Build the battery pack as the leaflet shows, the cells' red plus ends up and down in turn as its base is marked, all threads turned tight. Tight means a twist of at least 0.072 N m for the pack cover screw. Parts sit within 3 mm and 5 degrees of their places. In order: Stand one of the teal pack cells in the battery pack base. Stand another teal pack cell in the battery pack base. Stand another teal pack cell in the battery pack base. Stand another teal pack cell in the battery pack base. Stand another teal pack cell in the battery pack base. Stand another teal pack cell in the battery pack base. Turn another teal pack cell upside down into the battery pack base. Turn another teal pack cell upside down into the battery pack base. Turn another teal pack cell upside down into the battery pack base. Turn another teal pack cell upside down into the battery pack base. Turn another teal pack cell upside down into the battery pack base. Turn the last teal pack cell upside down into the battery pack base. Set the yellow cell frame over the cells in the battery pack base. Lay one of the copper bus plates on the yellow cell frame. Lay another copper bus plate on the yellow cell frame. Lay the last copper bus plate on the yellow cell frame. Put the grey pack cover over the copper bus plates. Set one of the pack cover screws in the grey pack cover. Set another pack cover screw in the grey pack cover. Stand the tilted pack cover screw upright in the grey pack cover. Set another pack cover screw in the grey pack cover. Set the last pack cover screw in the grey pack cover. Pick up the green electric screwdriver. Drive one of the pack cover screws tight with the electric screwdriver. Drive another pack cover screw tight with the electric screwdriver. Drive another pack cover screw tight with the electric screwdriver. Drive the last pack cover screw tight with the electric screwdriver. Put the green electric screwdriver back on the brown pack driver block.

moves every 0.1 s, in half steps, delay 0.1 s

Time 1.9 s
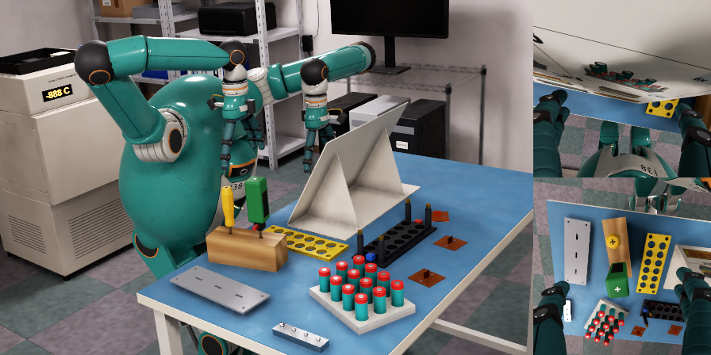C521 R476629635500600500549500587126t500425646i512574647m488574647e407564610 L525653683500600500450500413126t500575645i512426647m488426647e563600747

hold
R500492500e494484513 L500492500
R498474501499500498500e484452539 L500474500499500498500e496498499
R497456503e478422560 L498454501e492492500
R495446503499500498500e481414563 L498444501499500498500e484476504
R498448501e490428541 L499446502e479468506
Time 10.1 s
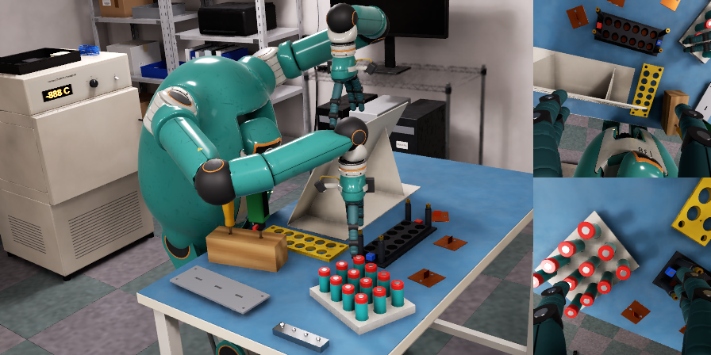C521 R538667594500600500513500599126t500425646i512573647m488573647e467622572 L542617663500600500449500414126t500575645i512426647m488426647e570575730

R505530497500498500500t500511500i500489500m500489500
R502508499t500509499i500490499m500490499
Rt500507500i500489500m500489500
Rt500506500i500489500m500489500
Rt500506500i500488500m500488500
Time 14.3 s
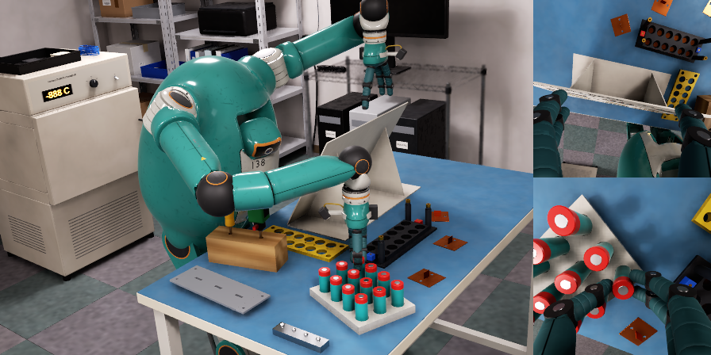C521 R539683594500600500512500599019t500481646i512516647m488518647e467630574 L568617697500600500449500414126t500575645i512426647m488426647e571580766

Rt500508497i500495498m500494498 L559500578500500500500
Rt500514494i500492496m500490496 L557500577
R500496500t500513495m500490496 L554498572
R500478500i500491497m500489496 L541498558
R502456501 L528500539
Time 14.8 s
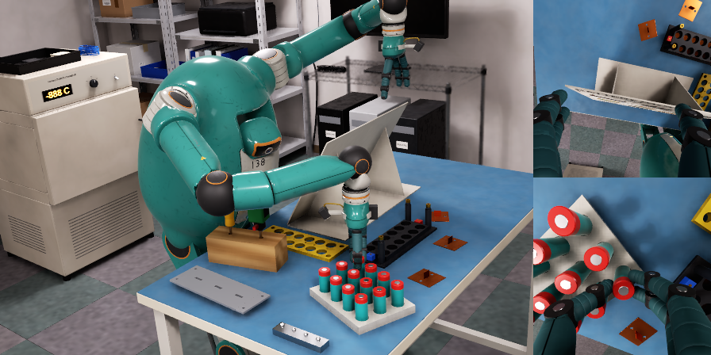C521 R539682594500600500512500599017t500482645i512515646m488517647e467629575 L583617718500600499449499414126t500575645i512426647m488426647e564581785

R504432501 L515500521
R506414508t500513495i500491497m500488496
R521416527500496500500t500515494i500489496m500487495e533442501
R540434549502492501500t500516493i500488495m500486495e552444513
R554462566502490501500t500517493e565454527
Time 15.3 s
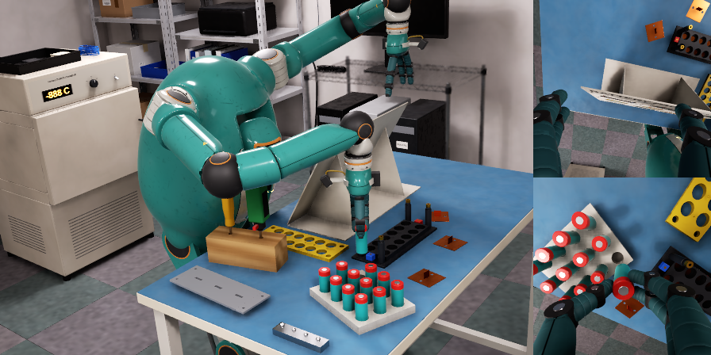C521 R542663598501600500510500600016t500483645i512515646m488517647e471619574 L586617721500600500449500414126t500575645i512426647m488426647e562582789

R561484576500490500500e572472540
R562492581500490500500
R562496581500488500500
R564496581500488500500
R562498581500488500500
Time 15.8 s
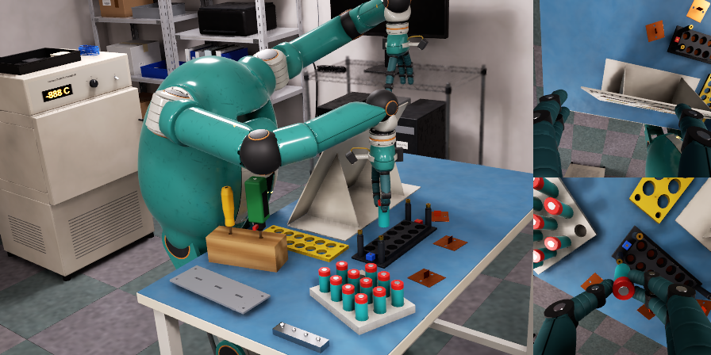C521 R559659619500600500500500600016t500483645i512515646m488517647e490613585 L586617721500600500449500414126t500575645i512426647m488426647e562582788

R562496581501488498500
R562496579501490498500
R561498578500490500500
R557500575498490499500
R542508556499492498500
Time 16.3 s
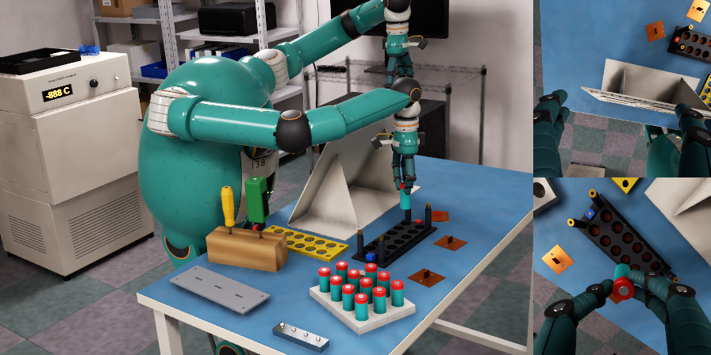C521 R576659641499600500489499599016t500483645i512515646m488517647e508610607 L586617721500600500449500414126t500575645i512426647m488426647e562582788

R527516535501494498500
R513512514
R503504503
hold
hold
